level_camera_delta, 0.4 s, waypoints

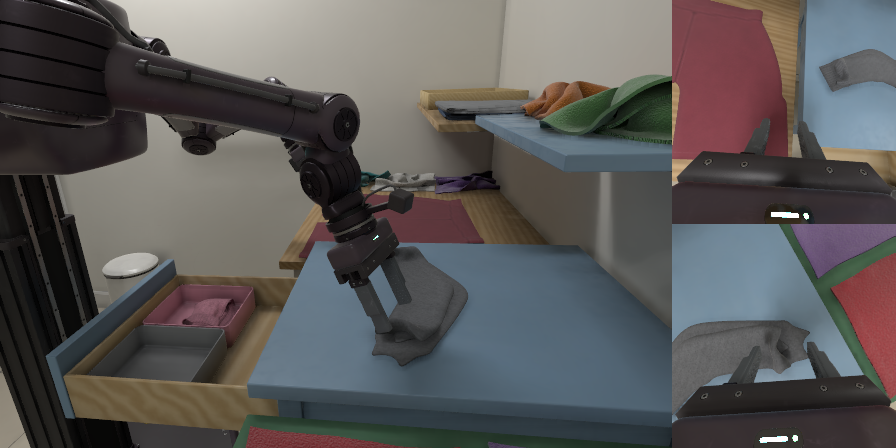R 69 308 506, 39 90 -18, -50 5 -87, 65. L -27 251 987, 52 83 -19, -14 -14 -98, 40. Base. Camera 510, -1 33 94, 100 4 0

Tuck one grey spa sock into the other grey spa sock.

R503540501500500500500 L500500500500500500500
